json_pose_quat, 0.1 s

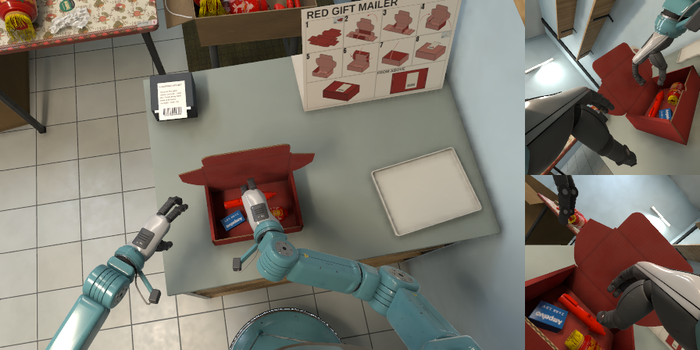R 497 31 915, 37 1 -93, 93 9 36, 41, tips 15 19 124, 21 75 126, 4 75 126. L 466 220 941, 29 -32 -90, -76 49 -42, 88, tips 15 4 125, 21 -96 126, 4 -101 126. Base. Camera 235 53 1952, 30 -6 -95, -18 -98 0
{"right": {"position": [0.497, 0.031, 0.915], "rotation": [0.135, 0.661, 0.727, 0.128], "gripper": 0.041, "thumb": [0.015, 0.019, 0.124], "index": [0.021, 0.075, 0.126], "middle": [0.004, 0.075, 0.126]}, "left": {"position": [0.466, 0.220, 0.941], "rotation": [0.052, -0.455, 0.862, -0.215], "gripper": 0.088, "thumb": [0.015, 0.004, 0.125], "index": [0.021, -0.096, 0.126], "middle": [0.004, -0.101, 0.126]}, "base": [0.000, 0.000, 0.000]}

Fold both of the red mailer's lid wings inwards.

{"right": {"position": [0.493, 0.018, 0.924], "rotation": [0.145, 0.598, 0.776, 0.137], "gripper": 0.058, "thumb": [0.015, 0.011, 0.124], "index": [0.021, 0.083, 0.126], "middle": [0.004, 0.083, 0.126]}, "left": {"position": [0.466, 0.217, 0.947], "rotation": [0.067, -0.400, 0.888, -0.218], "gripper": 0.068, "thumb": [0.015, -0.006, 0.125], "index": [0.021, -0.085, 0.126], "middle": [0.004, -0.090, 0.125]}}
